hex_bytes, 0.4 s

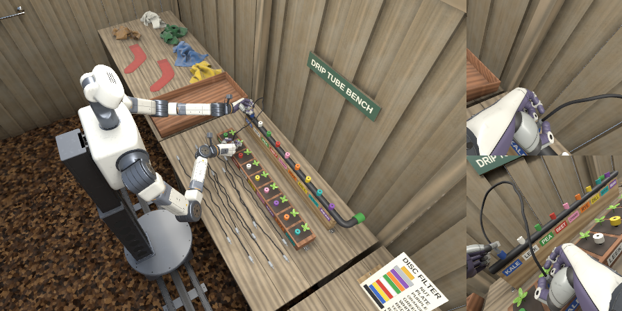R -6 1276 1074, 30 38 87, 95 0 -33, 8, tips 18 30 107, 18 63 107, 7 43 71, -10 40 63, -21 39 56. L 110 1195 1229, 90 37 -21, -22 -3 -98, 8, tips 18 -31 107, 18 -63 108, 6 -43 71, -10 -41 63, -21 -39 57. Base. Camera 2204, -1 80 60, 100 1 0

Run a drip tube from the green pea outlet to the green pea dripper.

79C72D4B97FE5C47FBE0D8058117EC7FF7E38007F47FA81680180080F7FB80581C77A94F4B97FF771806E1F7FE7F27FE80181C7FE80480382580180281D8008008007FF804800
